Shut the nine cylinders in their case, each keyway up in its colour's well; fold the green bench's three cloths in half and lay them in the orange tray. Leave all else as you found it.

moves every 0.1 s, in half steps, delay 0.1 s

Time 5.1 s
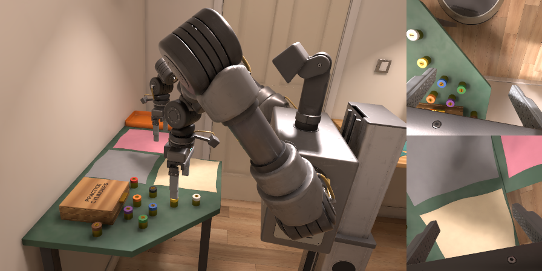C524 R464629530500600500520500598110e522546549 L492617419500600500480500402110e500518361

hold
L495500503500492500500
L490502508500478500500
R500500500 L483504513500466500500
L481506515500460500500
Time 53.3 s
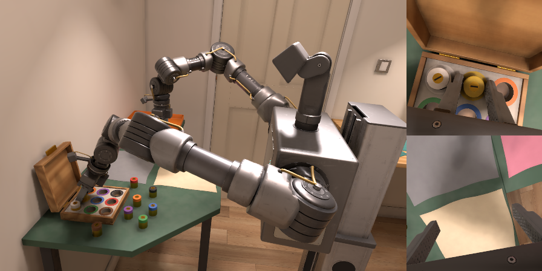C524 R464629530500600500520500598110e522546549 L406656451453588504508500600034e471573401

hold
L504484499
L510470500
L526456501
L542454502500500500505
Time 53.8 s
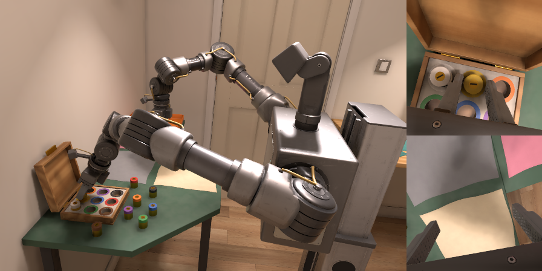C524 R464629530500600500520500598110e522546549 L407652451453588504508500600034e471571400

L566454504e510444481
L582462505500500500506e512446482
L599474506e513452486
L602488507
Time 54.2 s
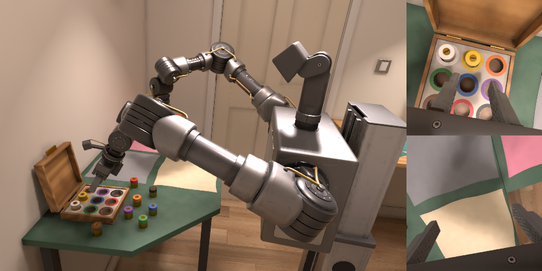C524 R464629530500600500520500598110e521546549 L421644452453588504508500600044e473561397

L604504508
L602520507
L595536506
L580548505500500498503
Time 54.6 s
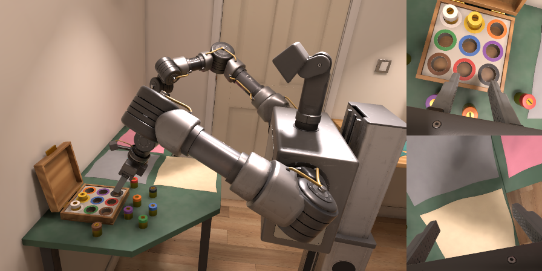C524 R464629530500600500520500598110e522546549 L441645454453588504508500600044e475557397

L558556505
L536554503
L518546501
L510536500
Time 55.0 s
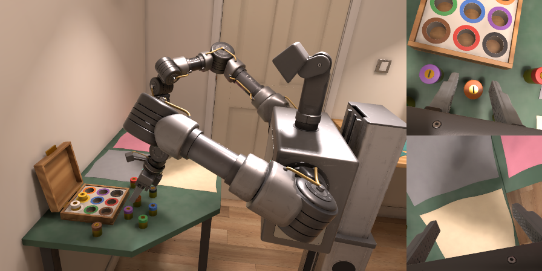C524 R464629530500600500520500598110e522546549 L451655455453588504508500600047e474562401

hold
L500506500
hold
L500500500500500500460
L500500500500500500460e505494507
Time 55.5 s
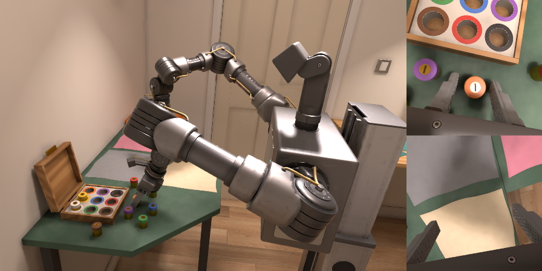C524 R464629530500600500520500598110e522546549 L452659455453588504508500600047e474565402

L500500500500500500460
L500498500500500500464
hold
hold
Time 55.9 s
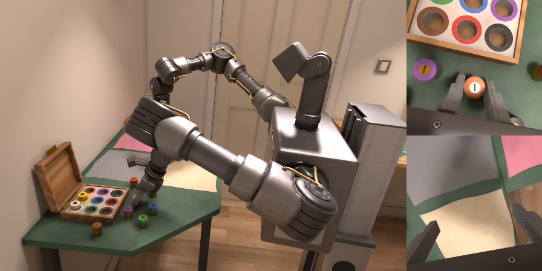C524 R464629530500600500520500598110e522546549 L452659455453588504508500600028e474564403

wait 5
L500490500
L498482500
L494468501
L487460502
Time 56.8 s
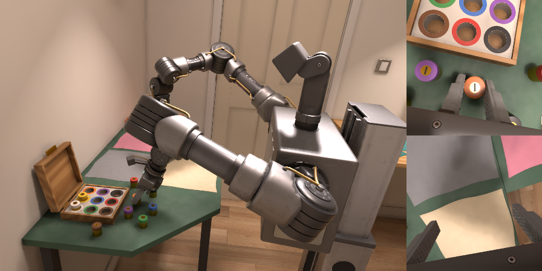C524 R464629531500600500520500598110e522546549 L451657455453588504508500600028e474563402

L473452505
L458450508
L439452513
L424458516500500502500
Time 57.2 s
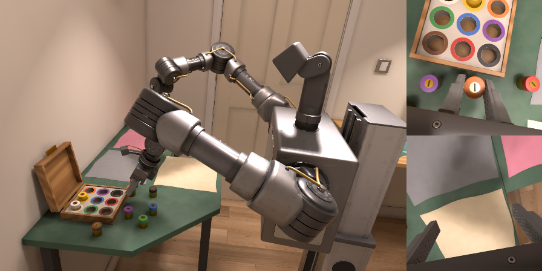C524 R464629530500600500520500598110e522546549 L445648456454588504508500600028e475559400

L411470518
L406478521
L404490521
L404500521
